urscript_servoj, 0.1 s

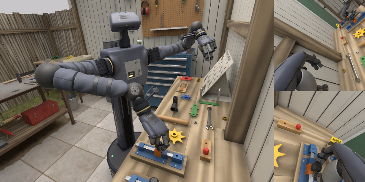R joints 114 54 -122 112 64 -53 66, 562 -235 84, -1 0 -100, 100 6 -1, 23, tips 13 27 124, 24 64 125, 6 64 125, -10 43 56, -22 42 51. L joints 107 81 -72 124 96 -66 -3, 461 279 302, 38 6 -92, -66 72 -23, 47, tips 15 -16 124, 24 -78 126, 7 -78 125, -10 -40 66, -21 -39 59. Torso joints 641. Base. Camera 850 -530 508, -73 54 -42, 62 78 -8
servoj([1.9872, 0.9367, -2.1316, 1.9504, 1.1242, -0.9309, 1.1468]) # right
rq_move(195) # right
set_thumb([0.013, 0.027, 0.124]) # right
set_index([0.024, 0.064, 0.125]) # right
set_middle([0.006, 0.064, 0.125]) # right
set_ring([-0.010, 0.043, 0.056]) # right
set_little([-0.022, 0.042, 0.051]) # right
servoj([1.8712, 1.4192, -1.2617, 2.1655, 1.6771, -1.1526, -0.0558]) # left
rq_move(130) # left
set_thumb([0.015, -0.016, 0.124]) # left
set_index([0.024, -0.078, 0.126]) # left
set_middle([0.007, -0.078, 0.125]) # left
set_ring([-0.010, -0.040, 0.066]) # left
set_little([-0.021, -0.039, 0.059]) # left
set_torso([0.641])
set_base([0.000, 0.000, 0.0000])

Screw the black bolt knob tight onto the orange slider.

servoj([1.9331, 0.8173, -2.0687, 1.9365, 1.0563, -1.2554, 1.6317]) # right
rq_move(234) # right
set_thumb([0.017, 0.041, 0.120]) # right
set_index([0.023, 0.058, 0.124]) # right
set_middle([0.006, 0.059, 0.123]) # right
set_little([-0.021, 0.041, 0.052]) # right
servoj([1.8678, 1.4210, -1.2641, 2.1638, 1.6763, -1.1480, -0.0595]) # left
rq_move(128) # left
set_index([0.023, -0.078, 0.125]) # left
set_torso([0.642])
set_base([0.000, 0.000, -0.0002])
